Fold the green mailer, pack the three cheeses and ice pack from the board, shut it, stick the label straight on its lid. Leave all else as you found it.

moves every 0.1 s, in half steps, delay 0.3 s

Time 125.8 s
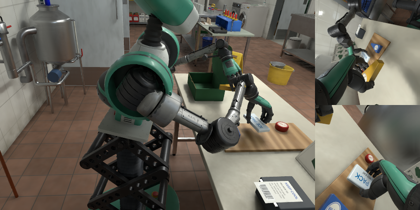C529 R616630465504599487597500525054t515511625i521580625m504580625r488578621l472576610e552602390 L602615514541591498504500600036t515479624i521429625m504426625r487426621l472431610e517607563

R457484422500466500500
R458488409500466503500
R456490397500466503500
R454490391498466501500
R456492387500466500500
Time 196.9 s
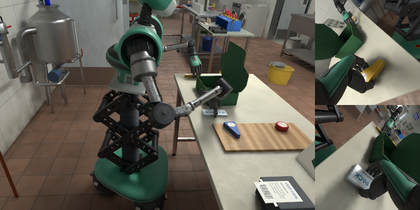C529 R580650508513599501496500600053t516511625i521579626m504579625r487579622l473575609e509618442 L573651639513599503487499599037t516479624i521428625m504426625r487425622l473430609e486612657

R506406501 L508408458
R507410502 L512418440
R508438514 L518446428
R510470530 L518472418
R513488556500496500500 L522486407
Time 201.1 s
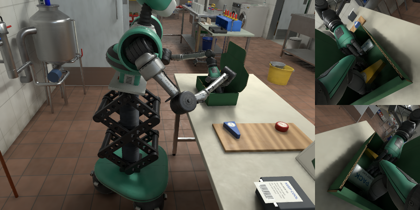C529 R595650548513599502489500599067t515505624i521588626m504587625r488587622l473587609e533618471 L596650581514599502489500599050t515487625i521424625m504420625r487420622l472419609e518618642

hold
Li500493500
hold
Li500495500
R500496500 L499504498t500499500
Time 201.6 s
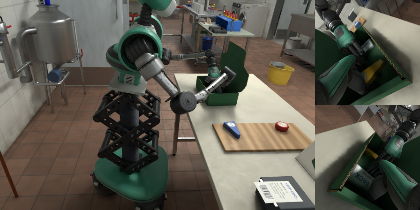C529 R595650548513599502489500599066t515506624i521587626m504587625r488587622l472589609e533618471 L596650581514599501489500599053t515487625i521418625m504420625r487420622l472418609e518618642

R500478500 L499496498
R500456500 L499488498i501496501
R498426497 L500478500i500501500
R494406495 L498472501i500505500
R491406492 L498468501i500506500
R489424486t500503500i500498500m500498500r500498500l500499500 L500464500i500504500
R489450479500504500500t500505500l500498500 L498456501
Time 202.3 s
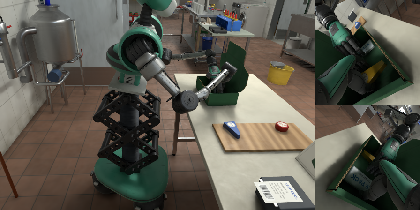C529 R595639548513599502489500599065t515506624i521587626m504587625r488587622l472589609e537614470 L596647580514599502489500599054t515486625i521415626m504420625r487420622l472418609e519617642

R491472472500510500500t501517499i500492500m500495499 L494450502
R492484463500516503500t500503500i500499500m500499500 L492446503
R491486456498522501500t500496500 L492448503
R490488447500528500500 L492454503
R490488442500532500500 L494460505t500497500i500503500m500503500r500503500l500503500
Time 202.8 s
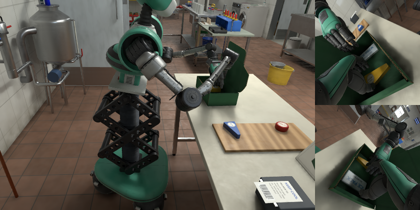C529 R592624543514599501493500600051t515517624i521582626m504583625r488585622l473587609e537612465 L595636581514599502489500599051t515486625i521420625m504420625r487420622l472418609e521614644

R492490438500534500500 L492470509501498502500t500495500i500505500m500505500r500505500l500505500
R493490435500536500500 L493474510i500505500m500505500r500505500l500505500
R492492433500538500500 L491478515500494503500t500496500i500505500m500505500r500505500l500505500
R493494432498538501500e458504462 L492480519500490503500t500496500i500504500m500504500r500504500l500504500
R494496434498536501500 L491480525500488503500m500501500
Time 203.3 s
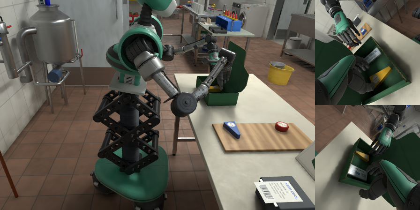C529 R590621528514599497520500598060t515510624i521584626m504584625r488585622l472587609e528613453 L593626582514599502488499599044t515483625i521424625m504424625r487423622l472422609e523611645

R494496436500536500500 L491480527500486503500t501483496i499509498m500504499
R495498438500534500500 L490482533501482504500t500497500i500502500m500501500
R495500438500532500500 L491482535502480506500t500502500i500499500
R496504432498532501500 L490480536502480506500i500496501
R496506430498534501500 L491482537501480504500
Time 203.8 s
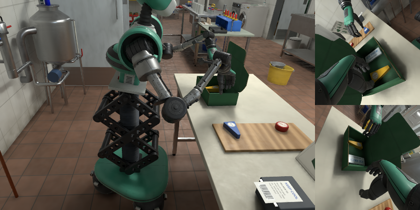C529 R588620511512599493552500586060t515510624i521584626m504584625r488585622l472587609e518613443 L591621588511599503478499598025t516471623i521432625m504429625r487428622l472426609e519609650

R495506425500536500500 L489484539499478506500
R494506424500538500500 L492484539499478506500
R496508422500538500500 L492484539500478507500
R497510424498538501500 L491486537502478506500
R497512424498538501500 L491488537502478506500
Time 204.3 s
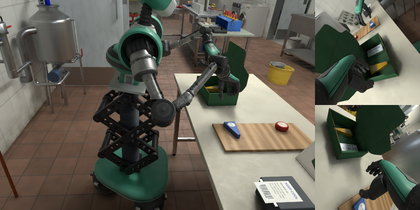C529 R587621493509599490575500566060t515510624i521584626m504584625r488585622l472587609e505610434 L589616598505600505460498592033t515477624i521429625m504429625r487428622l472426609e514606655

R497510427498536501500 L492488536501480504500
R497510431500532500500e467500493 L494488532501482504500
R497508437500530500500 L495490529501482504500
R498508446498526501500 L494492525501484504500
R499506453498522501500 L496492521501488504500
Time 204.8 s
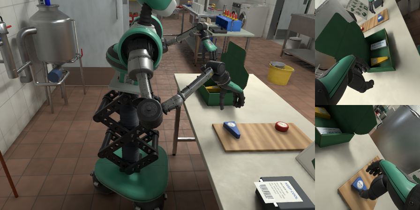C529 R586623473505599488593500537060t515510624i521584626m504584625r488585622l472587609e495608430 L586613608499600506444495583033t515477624i521429625m504429625r487428622l472426609e509603659

R499506466498518501500 L498494517500492503500
R498504474499512498500 L497496512501494502500
R499502486499506498500 L498498507
R499500496500502500500 L500498503500498500500
hold
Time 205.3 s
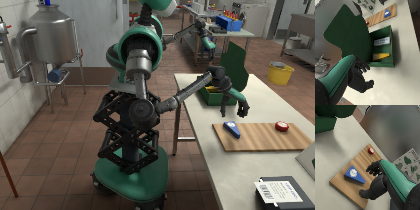C529 R586625461502599487598501518060t515510624i521584626m504584625r488585622l472587609e490609429 L585611614496600505435493576033t515477624i521429625m504429625r487428622l472426609e507601661

hold
R517524515
R530550530
R533566533500498500500
R527566525 L500500500
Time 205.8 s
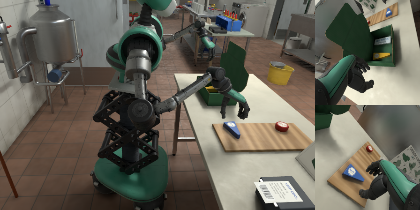C529 R586626460502599487599500516060t515509624i521584626m504584625r488585622l472587609e491609430 L585611614495600505434493575033t515477624i521429625m504429625r487428622l472426609e507601661

R514562515
R504552505t500503500i500498500m500497500r500497500l500498500
R498540501t500509500i500492500m500491500r500492500l500492500
R500526500t500512500i500489500m500488500r500488500l500489500
R500512500t500511500i500488500m500488500r500488500l500489500
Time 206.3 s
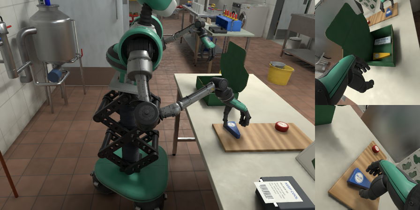C529 R592642466501599487599501517060t515510624i521584626m504584625r488585622l472587609e493614434 L585611614495600505434493575033t515477624i521429625m504429625r487428622l472426609e507601661

Rt500510500i500487500m500488500r500488500l500489500
Rt500499500i500499500m500494500r500495500l500496500
Rt500501499i500497499m500500499r500495500l500495500
Rt501508498i500496498m500500499
Rt501514498i500493499
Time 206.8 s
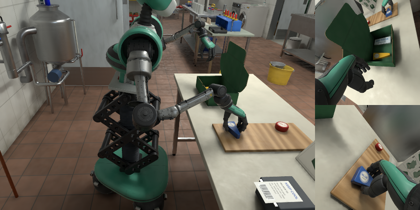C529 R593647466502599487599500517036t515520625i521572626m504569626r488568622l472571610e492615435 L585611614495600505434493575033t515477624i521429625m504429625r487428622l472426609e507601661

Rt501514497m501498499
Rt501514498i499492499m501497499r500498499l500498500
Ri499491498m500496499r500497499
hold
R500500500
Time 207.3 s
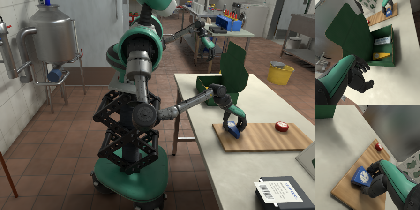C529 R592647466502599487599500517035t515521624i521572626m504570625r488566622l472567610e492615435 L585611614495600505434493575033t515477624i521429625m504429625r487428622l472426609e507601661

hold
R500496500
R500474500
R500446500500498500500
R499424506499488498500
R497420512500476500500
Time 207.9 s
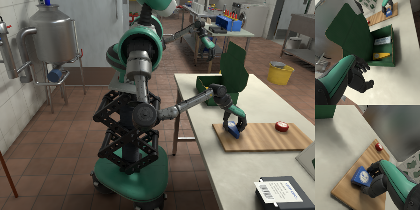C529 R592646466501599487599501517035t515521625i521572626m504569625r488565622l472566610e492615434 L585611614495600506434493575033t515477624i521429625m504429625r487428622l472426609e507601661

R497434522500466500500
R499452528500462500500t499514497
R498468534500462500500
R499476538500462500500
R499480544500462500500
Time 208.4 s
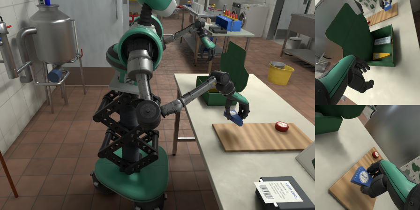C529 R592629469504599487594500535035t516521625i521572626m504569625r488565622l472566610e497609431 L585611614495600506434493575033t515477624i521429625m504429625r487428622l472426609e507601661

R497480548500462500500
R498482552501462502500
R497484555503462500500
R500486558502464499500
R498486560500464500500
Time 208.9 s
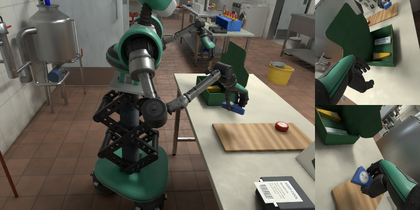C529 R592623480509599489576501564035t515521624i521572626m504569625r488565622l472566610e504608432 L585611614495600506434493575033t515477624i521429625m504429625r487428622l472426609e507601661

R498488562500464500500
R497490565500464500500
R498494567500464500500
R498496570503464500500
R496498576503464500500
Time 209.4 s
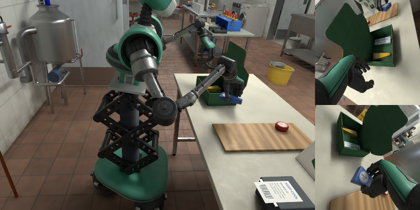C529 R591620496512599492551501586035t515521624i521572626m504569625r488565622l472566610e515609438 L585611614495600506434493575033t515477624i521429625m504429625r487428622l472426609e507601661

R494500588500464500500
R494504600500462500500
R493506612500462500500
R491506613502464499500
R491504603502466499500
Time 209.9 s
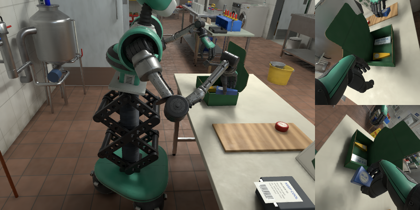C529 R591620516513599497520501598035t515521624i521572626m504569625r488565622l472566610e527611449 L585611614495600506434493575033t515477624i521429625m504429625r487428622l472426609e507601661

R492504582502474499500
R494502560500482500500
R497502532500490500500
hold
hold
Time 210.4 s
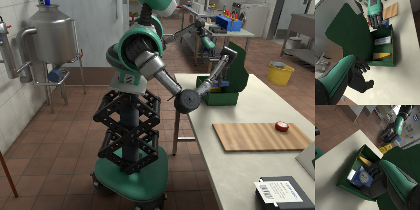C529 R589622542513599501492500600035t515521624i521572626m504569625r488565622l472566610e537611465 L585611614495600506434493575033t515477624i521429625m504429625r487428622l472426609e507601661

R499498498
R501502502
R519522515
R534548527500498500500
R527570522
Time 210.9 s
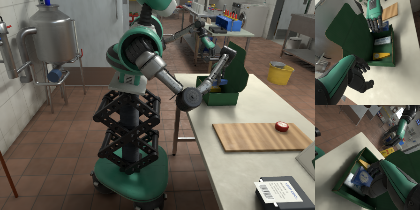C529 R589622545513599501489500599035t515521624i521572626m504569625r488565622l472566610e538610466 L585611614495600506434493575033t515477624i521429625m504429625r487428622l472426609e507601661

R512582509
R500576500
R499560498
R499540498
R500528500t500511498i501494499m500498500r500499500
